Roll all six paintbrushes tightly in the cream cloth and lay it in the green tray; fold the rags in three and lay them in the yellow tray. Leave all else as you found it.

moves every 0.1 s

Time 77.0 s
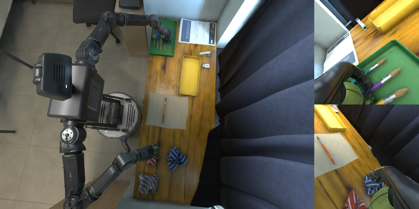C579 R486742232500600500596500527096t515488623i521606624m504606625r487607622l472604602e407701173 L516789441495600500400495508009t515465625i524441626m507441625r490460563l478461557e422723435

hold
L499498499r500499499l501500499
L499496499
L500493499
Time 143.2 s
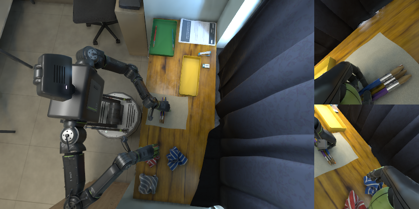C579 R486742231500600500596500527096t515488623i521606624m504606625r487607622l472604602e407701173 L512791297500600500400500509001t517465606i519443607m506455565r490458557l478459553e452764365

hold
hold
Lt500498499i500502499
Lt499500500i500501500
Lt500502500i500498500
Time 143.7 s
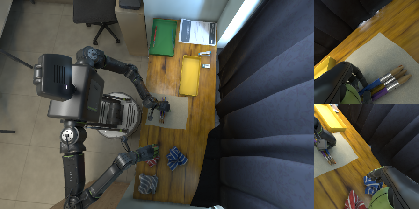C579 R486742231500600500596500527096t515488623i521606624m504606625r487607622l472604602e407701173 L512791297500600500400500509002t517466606i519443608m506455565r490458557l478459553e452764365

Lt500505502i500496500
Lt501505500i500495500
Lt500503500i499495500m500500501r500500501l500500501
hold
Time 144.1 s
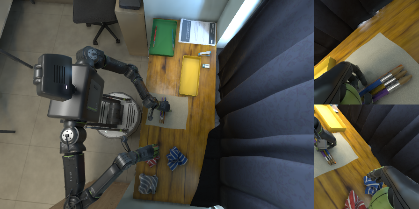C579 R486742231500600500596500527096t515488623i521606624m504606625r487607622l472604602e407701173 L512791297500600500400500509009t517470606i518437607m506455565r490458558l478459553e452764365

hold
hold
hold
L499493501t500502500i500499500m500501504r500502503l500500502
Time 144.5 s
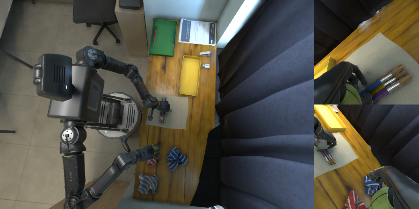C579 R486742231500600500596500527096t515488623i521606624m504606625r487607622l472604602e407701173 L512791297500600500400500509010t517470606i518436608m506455566r490458558l478459553e452764365

L499485501t500506500i500495500m500501505r500502504
L500476503t500505500m500500506r500501503l501502503
L499472508t499505500i499494500m500500505r500500502l501502503
L498475523t499504500i499495500r500500502l501501503
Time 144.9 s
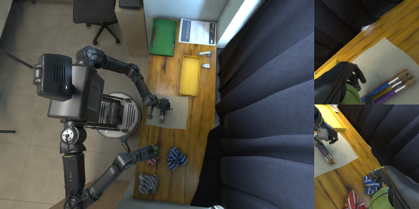C579 R486742231500600500596500527096t515488623i521606624m504606625r487607622l472604602e407701173 L512781299500600500400500509018t517477606i517430608m506456573r490460562l479461557e455762365

L497482538500500499500t499505500i499494500r500500502
L496490546499500498500r500500502l500500502e493499539
L496495548t500504500i499495500r500500502e489498542
L497497549500500499500t499504501r500500502
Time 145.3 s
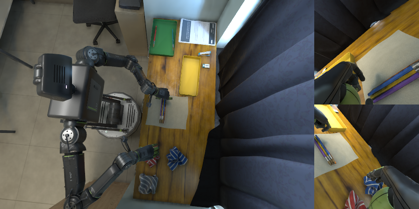C579 R486742232500600500596500527096t515488623i521606624m504606625r487607622l472604602e407701173 L511777319503600500400503509027t516482606i516424608m506456574r490460565l479461559e452761380

L497497548500500499500t499505503i499495503
L496497548500500499500t499505503
L496497548500500499500t499503503i499496505
L497497548500500499500t500504505i500497505
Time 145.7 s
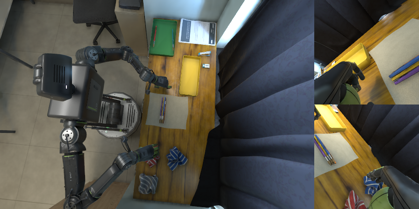C579 R486742231500600500596500527096t515488623i521606624m504606625r487607622l472604602e407701173 L510777336504600500401504509034t515487610i515419611m506456574r490460566l479461560e443759397

L497497549500500498500t500504506i500496507
L496497548t500504507i500496506
L496496548500500499500t500503505i500497505e475479539
L497496548500500499500t500503507i500496506
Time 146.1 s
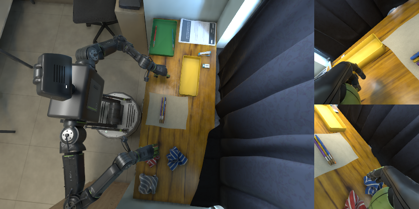C579 R486742232500600500596500527096t515488623i521606624m504606625r487607622l472604602e407701173 L508775360506600500401506509042t515492618i515413620m506456574r490460566l479461560e432752414

L497497548500500499500t500503505
L496497548499500498500t499505505i500496504
L496497548t501504503i500496502
L497497548500500499500t502505501i500496501
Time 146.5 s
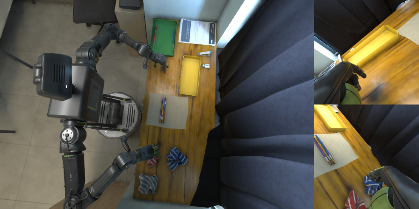C579 R486742232500600500596500527096t515488623i521606624m504606625r487607622l472604602e407701173 L507775380508600499401509509051t515498624i515407625m506456574r490460566l479461560e420740428

L497497548500500499500t503505500i500497500
L497497546500500498500t499506500i500496500
L497497545t498503500i500498500
L497496544500501499500t498505500i500496500e481472510
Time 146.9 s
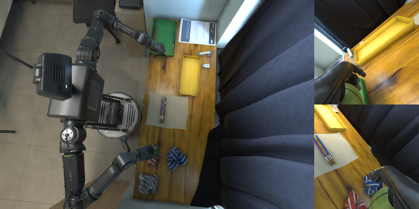C579 R486742232500600500596500527096t515488623i521606624m504606625r487607622l472604602e407701173 L506773400511599499401511510058t515503624i515403625m506456574r490460566l479461560e410722437

L497496544500501499500t499503500e479495503
L496498546500500499500t500505500i500495500
L496498548t500502500i500498500
L496498548500500499500t501505499i501495499
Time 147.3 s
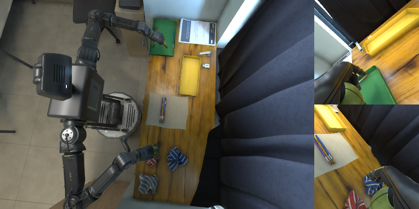C579 R486742232500600500596500527096t515488623i521606624m504606625r487607622l472604602e407701173 L505773420512599498401512510066t515508624i515398625m506456574r490460566l479461560e402723437

L497499547500500498500t500502499i500498499
L499502547t500503499i500497499
L501506545
L502508540
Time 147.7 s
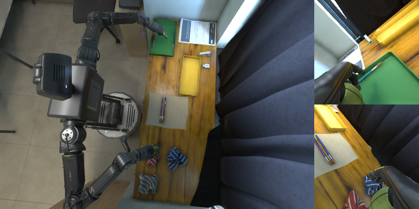C579 R486742232500600500596500527096t515488623i521606624m504606625r487607622l472604602e407701173 L504774438514599498401514510071t515511623i515394624m506456574r490460566l479461560e400725436

L502509533t500501500e508497501
L501507525e507497501
L501505518
L501503510
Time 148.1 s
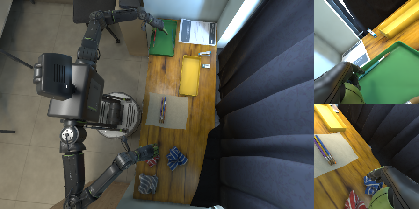C579 R486742232500600500596500527096t515488623i521606624m504606625r487607622l472604602e407701173 L505778450514599498401514510072t515512623i515394624m506456574r490460566l479461560e403725437

hold
hold
hold
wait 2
L500499498
